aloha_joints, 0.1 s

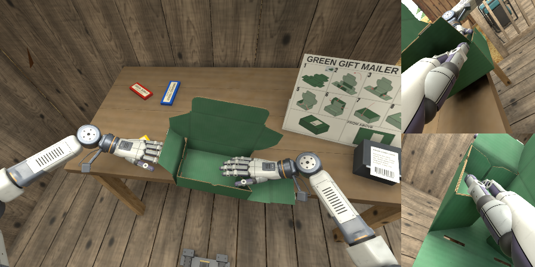R joints 42 58 -45 90 129 -69 -69, 495 -220 810, -9 47 -88, 16 88 45, 31, tips 60 102 74, 27 143 97, 5 153 102, -18 144 97, -40 123 85. L joints 87 51 -93 92 144 -55 -74, 521 115 878, -3 -38 -93, 6 92 -38, 26, tips 56 -104 74, 26 -140 101, 4 -149 107, -18 -145 97, -40 -123 85. Torso joints 566. Base. Camera 181 -159 1533, 59 13 -80, 8 -99 -10
[1.514, 0.897, -1.631, 1.614, 2.511, -0.963, -1.294, 0.27, 0.056, -0.104, 0.074, 0.026, -0.140, 0.101, 0.004, -0.149, 0.107, -0.018, -0.145, 0.097, -0.040, -0.123, 0.085, 0.728, 1.018, -0.792, 1.566, 2.258, -1.212, -1.207, 0.32, 0.060, 0.102, 0.074, 0.027, 0.143, 0.097, 0.005, 0.153, 0.102, -0.018, 0.144, 0.097, -0.040, 0.123, 0.085, 0.566, 0.000, 0.000, 0.000]

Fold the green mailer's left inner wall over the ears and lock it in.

[1.518, 0.889, -1.635, 1.610, 2.506, -0.966, -1.288, 0.30, 0.062, -0.099, 0.077, 0.026, -0.141, 0.100, 0.004, -0.151, 0.104, -0.018, -0.143, 0.098, -0.040, -0.123, 0.085, 0.724, 1.008, -0.808, 1.560, 2.234, -1.205, -1.207, 0.33, 0.052, 0.102, 0.078, 0.027, 0.143, 0.097, 0.005, 0.153, 0.102, -0.018, 0.144, 0.098, -0.039, 0.122, 0.086, 0.565, 0.000, 0.000, 0.000]
